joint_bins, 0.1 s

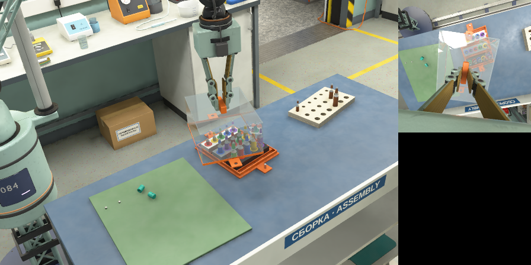R joints -50 34 91 -1 55 -109, 553 614 269, 1 -1 -100, 36 93 -1, 17. Torso joints 146. Base. Camera 1497 -10 930, -72 41 -56, 55 83 -9

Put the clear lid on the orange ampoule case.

123 130 124 129 130 112 14 128 128 128 128
